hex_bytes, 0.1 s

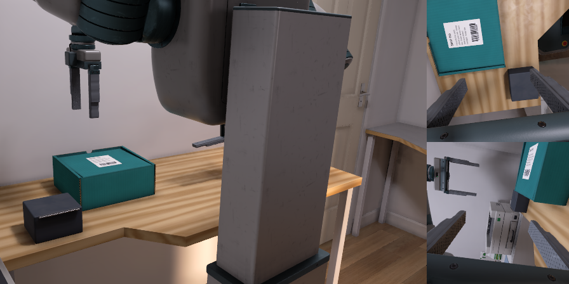R -37 326 1317, -78 9 -62, 7 100 6, 115. L -346 248 1133, 0 100 0, 63 0 -78, 115. Base. Camera 547, 2 27 96, 100 -6 0

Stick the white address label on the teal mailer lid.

done
